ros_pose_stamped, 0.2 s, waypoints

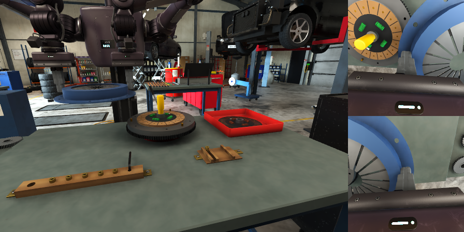R 399 -180 1057, -1 0 -100, -1 -100 0, 0. L 400 58 1057, -1 0 -100, 1 -100 0, 0. Base. Camera 1070 79 1135, -93 21 -29, 22 98 -1
right_pose: {position: {x: 0.3992, y: -0.1803, z: 1.0570}, orientation: {x: 1.000, y: -0.005, z: -0.005, w: 0.001}}
right_gripper: {position: 0.0000}
left_pose: {position: {x: 0.3996, y: 0.0582, z: 1.0569}, orientation: {x: 1.000, y: 0.003, z: -0.003, w: 0.002}}
left_gripper: {position: 0.0000}
base: {forward: 0.0000, left: 0.0000, turn_left: 0.000}

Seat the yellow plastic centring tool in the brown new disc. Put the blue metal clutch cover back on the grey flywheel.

right_pose: {position: {x: 0.4006, y: -0.1667, z: 1.0649}, orientation: {x: 1.000, y: 0.000, z: 0.000, w: -0.028}}
left_pose: {position: {x: 0.3998, y: 0.0443, z: 1.0648}, orientation: {x: 1.000, y: 0.000, z: 0.001, w: 0.025}}
left_gripper: {position: 0.0002}
base: {forward: 0.0014, left: 0.1069, turn_left: -0.001}
